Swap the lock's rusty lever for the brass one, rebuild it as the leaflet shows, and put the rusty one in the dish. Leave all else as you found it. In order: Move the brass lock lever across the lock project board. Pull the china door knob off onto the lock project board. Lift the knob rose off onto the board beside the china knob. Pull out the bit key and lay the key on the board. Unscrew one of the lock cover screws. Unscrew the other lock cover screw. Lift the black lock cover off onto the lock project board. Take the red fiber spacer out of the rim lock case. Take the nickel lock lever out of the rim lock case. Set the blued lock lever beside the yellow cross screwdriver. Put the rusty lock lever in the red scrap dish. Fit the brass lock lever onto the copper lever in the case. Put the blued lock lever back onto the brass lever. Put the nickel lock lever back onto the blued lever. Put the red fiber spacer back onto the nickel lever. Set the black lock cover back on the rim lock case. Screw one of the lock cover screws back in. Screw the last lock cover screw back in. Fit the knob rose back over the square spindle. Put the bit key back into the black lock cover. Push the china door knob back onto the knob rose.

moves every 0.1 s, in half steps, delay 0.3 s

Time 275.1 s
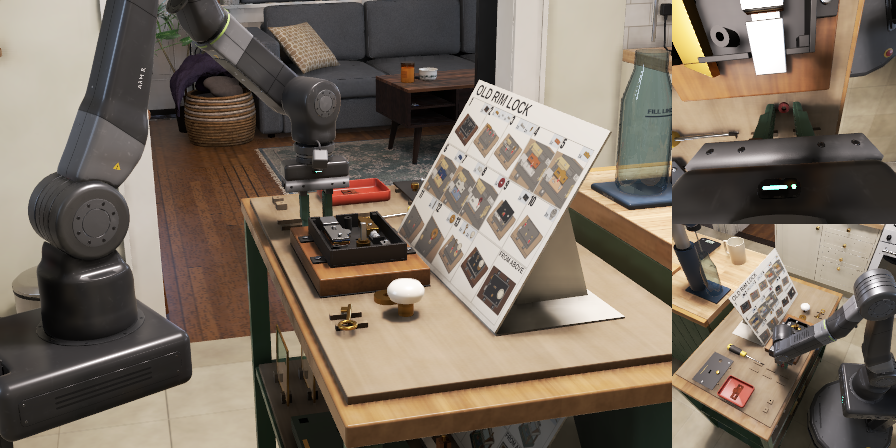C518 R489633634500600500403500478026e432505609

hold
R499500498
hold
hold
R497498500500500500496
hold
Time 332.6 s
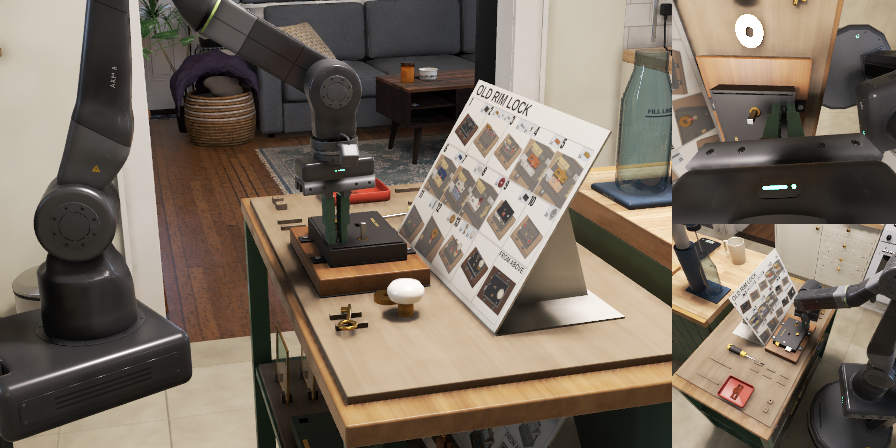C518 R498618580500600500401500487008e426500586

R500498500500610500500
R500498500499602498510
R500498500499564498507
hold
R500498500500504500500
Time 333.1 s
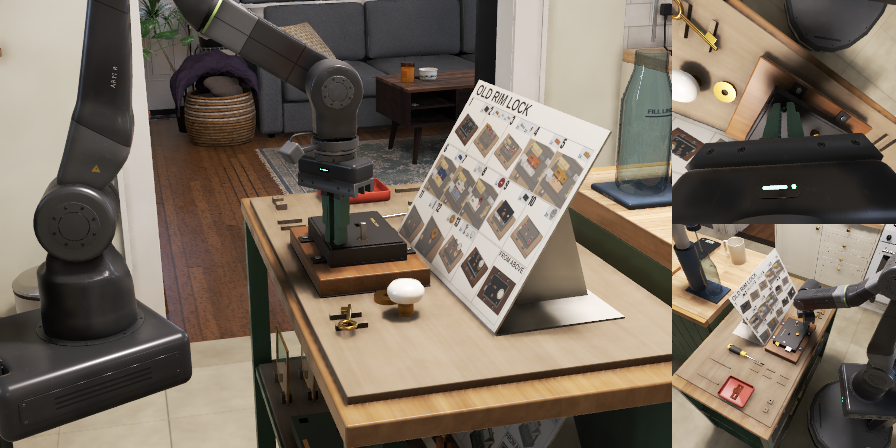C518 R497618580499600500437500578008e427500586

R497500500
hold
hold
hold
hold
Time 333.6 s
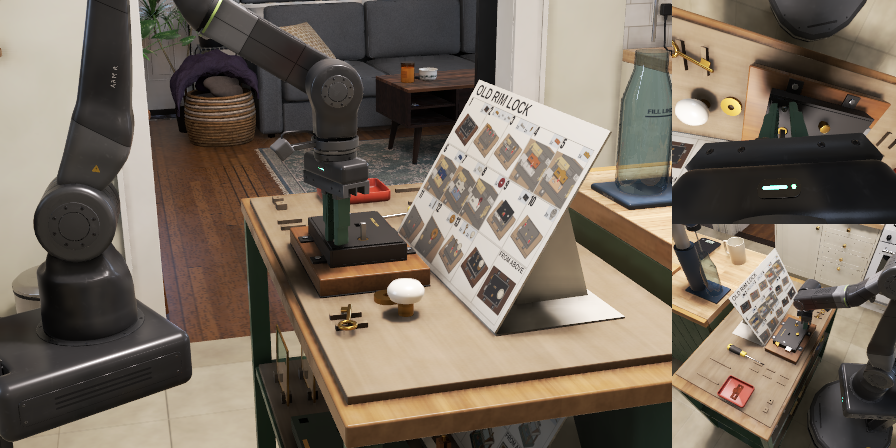C518 R498618580499600499446500584015e427500586

hold
R498498501500454500500
R498498501500406500500
R498500501500390500500
R500500500500390500500
R499500498500390500500
R497498500501390502500
R498498501501390502500
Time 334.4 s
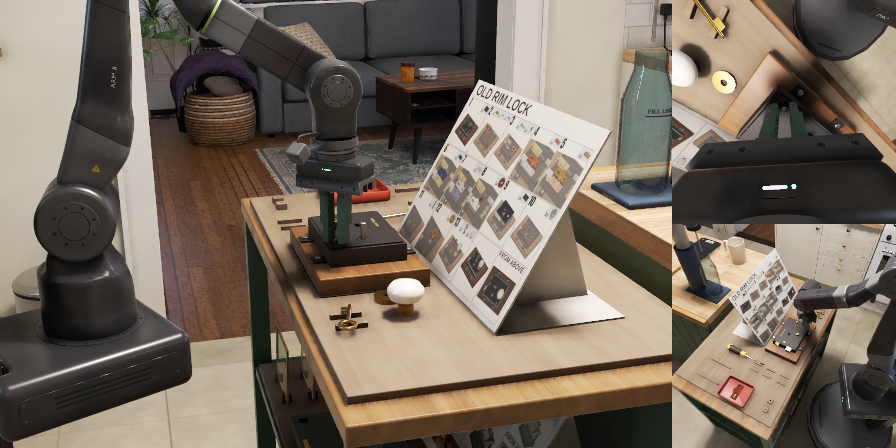C518 R498618580500600499406500533015e427500586

R500500500500390500500
R500500500500390500500
R498498501500390500500
R497498500500390500500
R497500500500390500500
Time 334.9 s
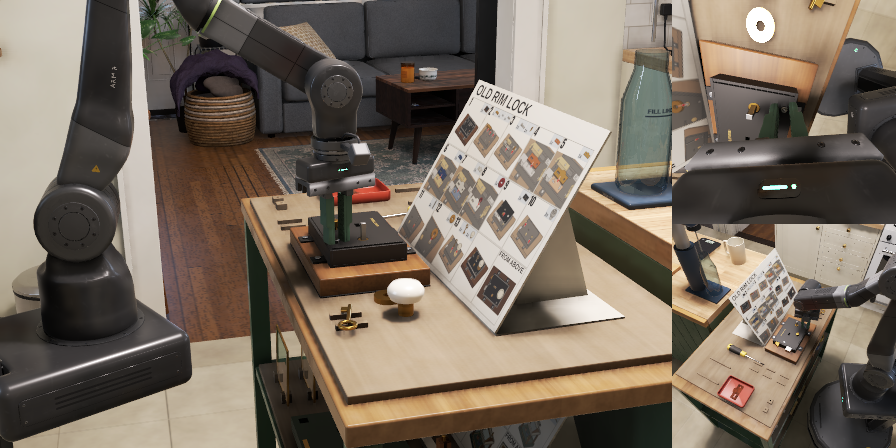C518 R498618580500600499424500435015e427500586

R498500501500392500500
R498500501500390500500
R500498500498390501500
R500498500498390501500
R498500501500390500500
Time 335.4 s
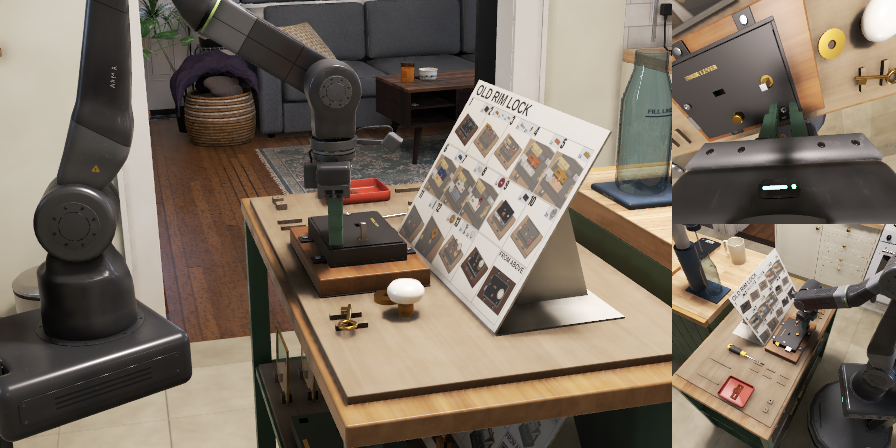C518 R498618580500600500518500402015e426500586

R497500500500390500500
R499498498500390500500
R500498500500390500500
R498500501500390500500
R498500501500390500500
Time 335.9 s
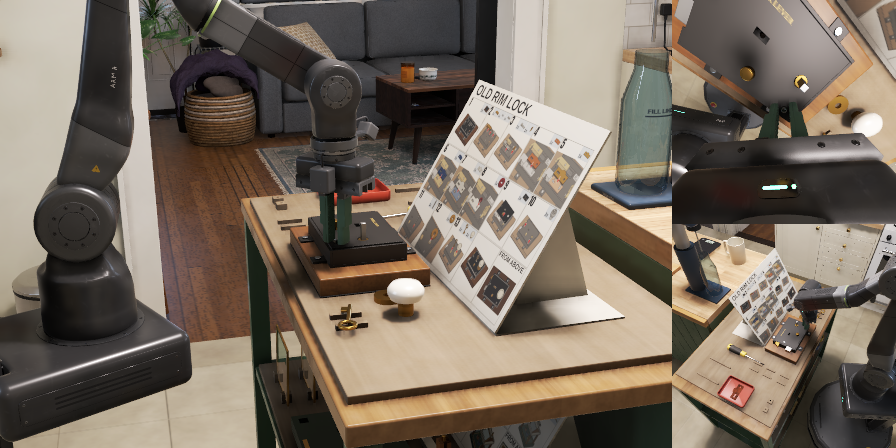C518 R497618580500600499594500466015e426500586

R497500500500390500500
R497498500500390500500
R498498501500390500500
R500498500500398500500
R500500500500436500500
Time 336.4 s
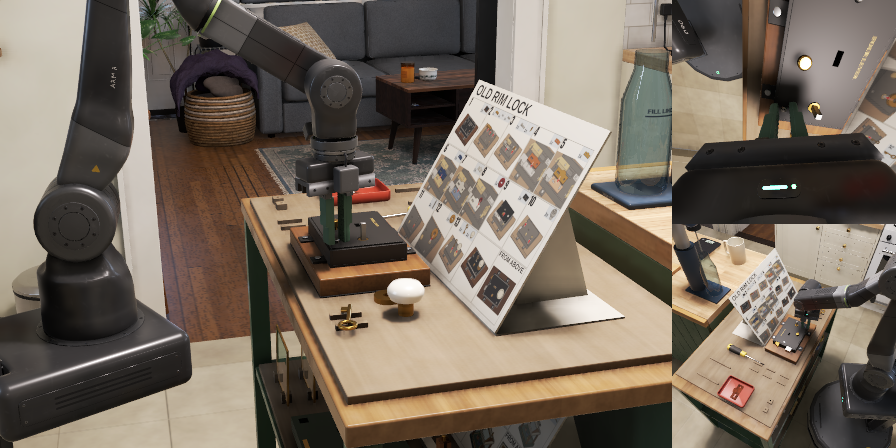C518 R497618580500600500576500565015e426500586

hold
hold
R497498500500500500485
hold
hold
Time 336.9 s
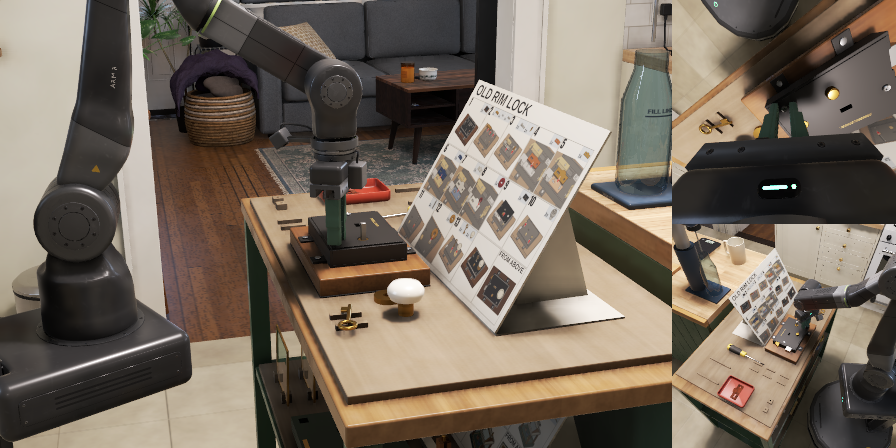C518 R498618580500600500527500596015e426500586

hold
hold
hold
hold
hold
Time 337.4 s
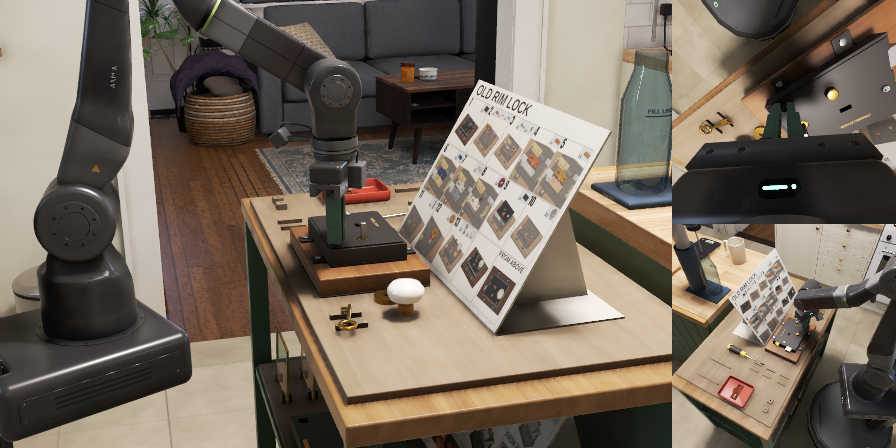C518 R497618580500600500527500596007e426500586

R500500500500546500500
R500500500500594500500
R499500498500610500500
R499500498499610498500
R499500498497610500500
R499500498500610500500
R499500498500610500500
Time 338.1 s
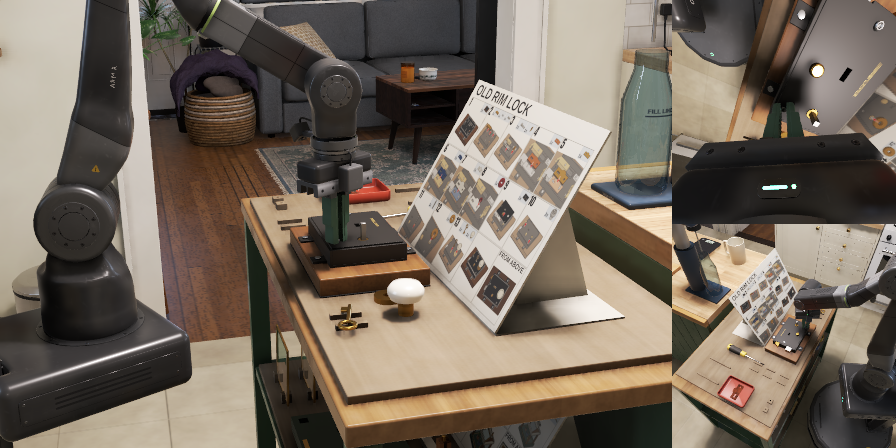C518 R498618580500600500586500551007e426500586

R499500498500610500500
R499500498500610500500
R499500498500610500500
R499500498498610501500
R499500498498610501500
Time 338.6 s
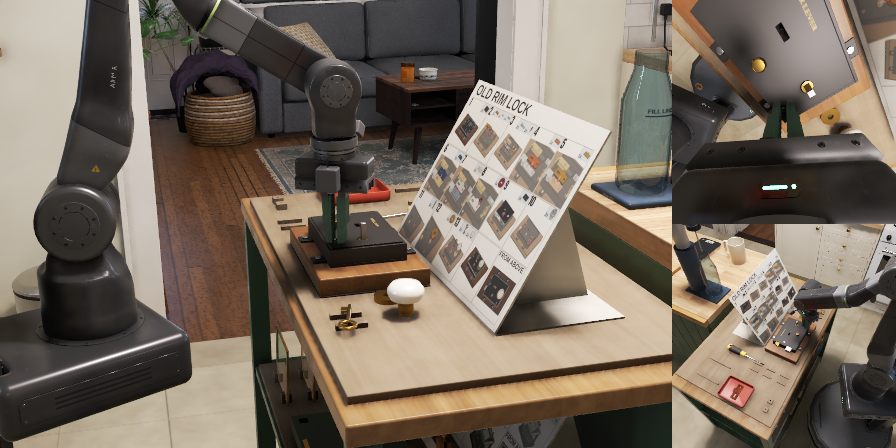C518 R498618580500600500587500451007e426500586

R499500498500610500500
R499500498499610498500
R497500500499610498500
R497500500500610500500
R497500500500610500500
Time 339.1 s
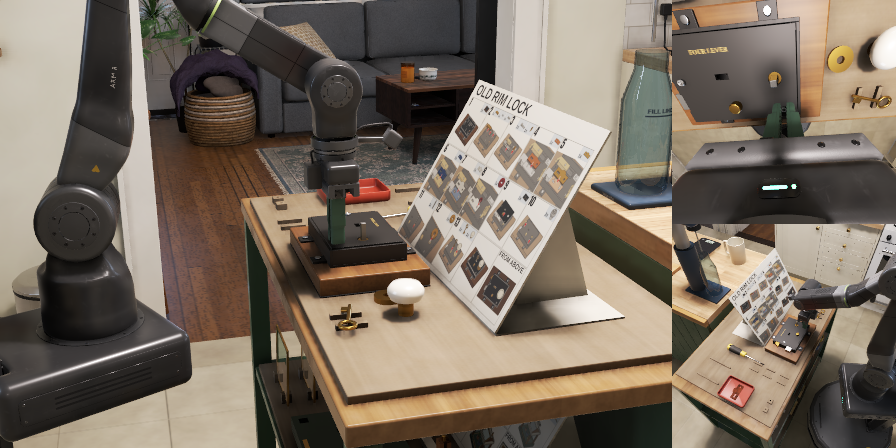C518 R498618580500600500502500400007e426500586

R497500500500610500500
R497500500500610500500
R497500500500610500500
R497500500500610500500
R497500500500610500500
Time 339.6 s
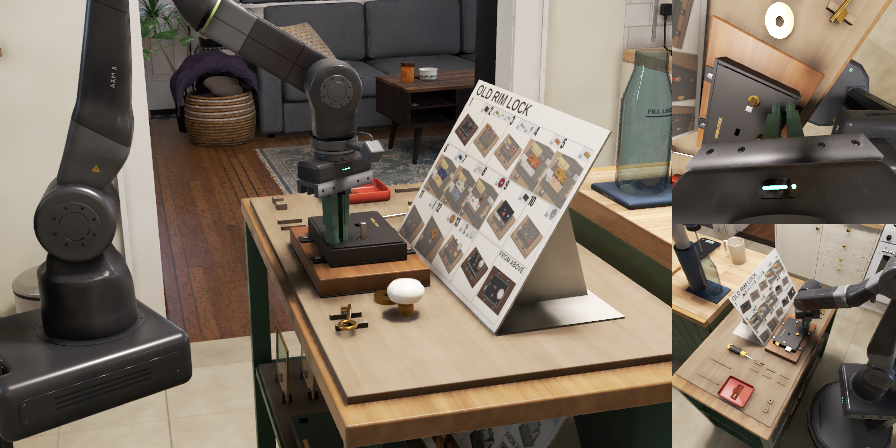C518 R498618580500600500415500448007e426500586

R500500500500610500500
R500500500500610500500
R500500500499610498500
R500500500499604498510
R500500500499564498507
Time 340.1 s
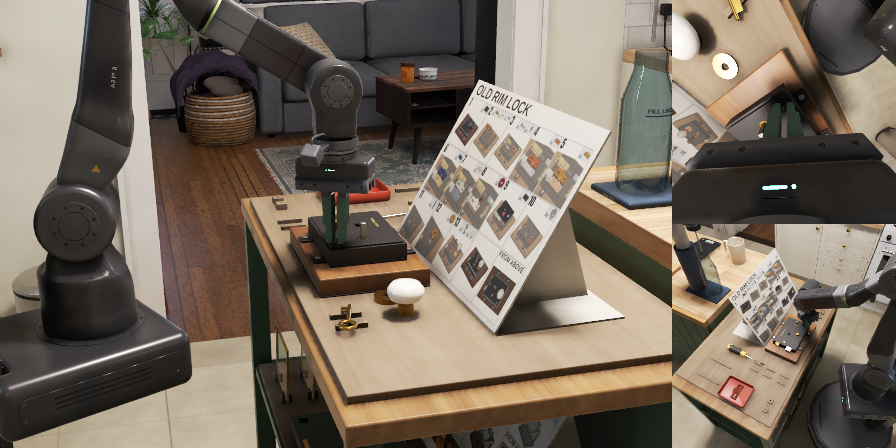C518 R498618580499600500412499548007e427500586

R500500500500522500500
R497500500500504500500
hold
R498498501
hold
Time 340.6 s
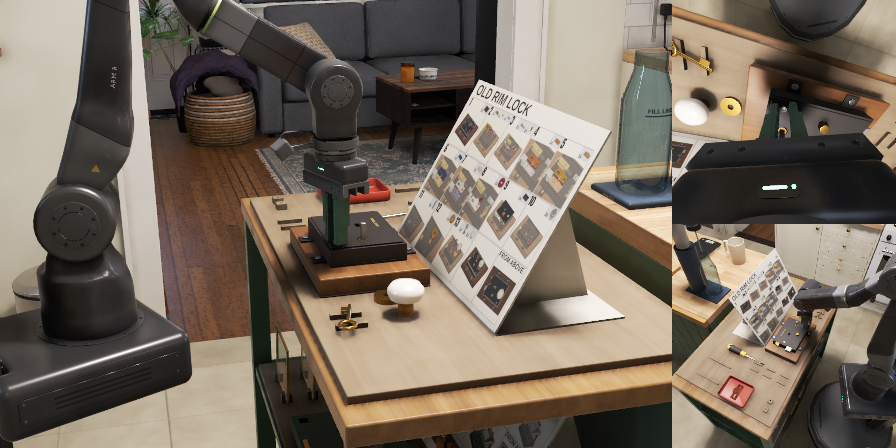C518 R498618580500600500446500584014e427500586

hold
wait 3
R499500498500454500500
R499500498500406500500
R498500501500390500500
R498498501500390500500
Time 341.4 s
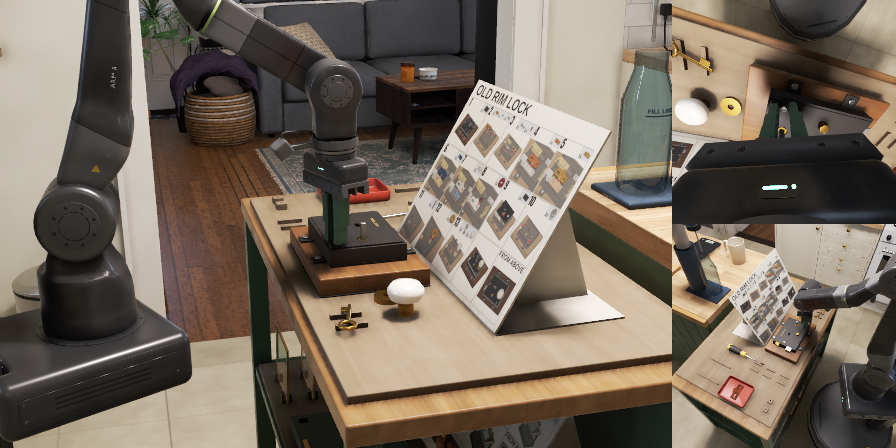C518 R498618580500600500442500581014e426500586

R498498501500390500500
R498498501500390500500
R498500501500390500500
R499500498500390500500
R499500498500390500500
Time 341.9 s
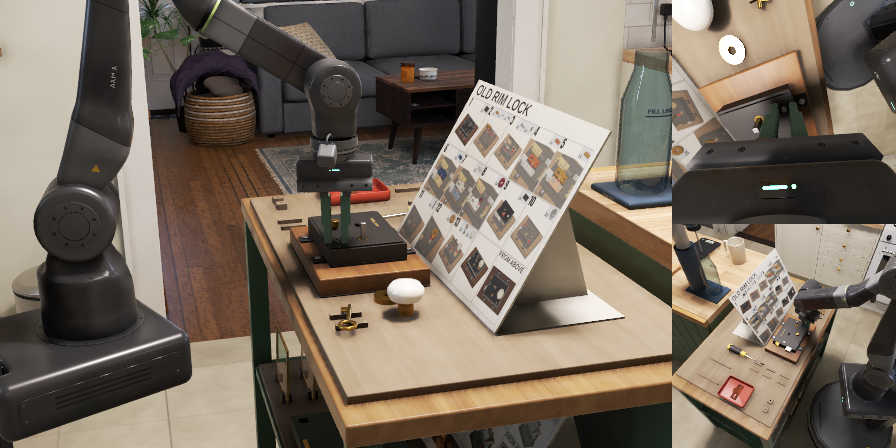C518 R498618580500600500402500481014e426500586

R498498501498390501500
R498498501498390501500
R500500500501390502500
R499500498501392502500
R497500500500390500500
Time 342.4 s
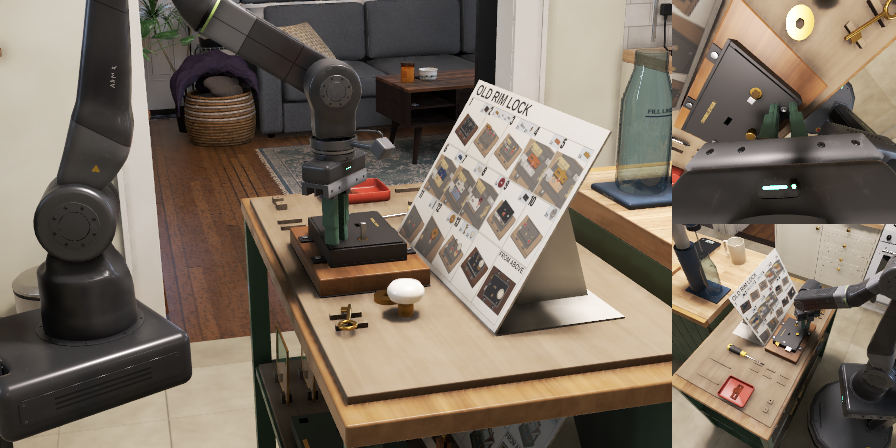C518 R498618580500600499467499406014e426500586

R498498501500390500500
R498498501500390500500
R498500501500390500500
R498500501500390500500
R500500500500390500500
